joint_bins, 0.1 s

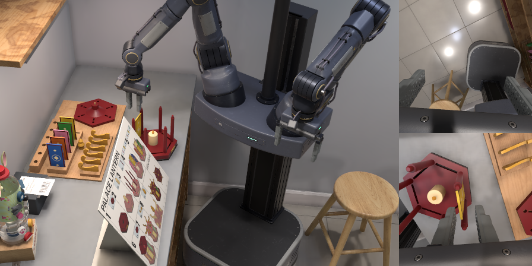R joints -37 34 -77 120 26 41 -66, 341 -351 179, 0 0 -100, 24 -97 0, 26. L joints 2 -1 0 114 -22 67 7, 343 285 310, 0 0 -100, 0 -100 0, 110. Torso joints 585. Base. Camera 1508 696 1292, -66 -43 -62, -58 82 5

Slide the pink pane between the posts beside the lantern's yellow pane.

121 127 119 119 124 140 137 61 128 128 128 128 128 128 128 255 128 128 128 128
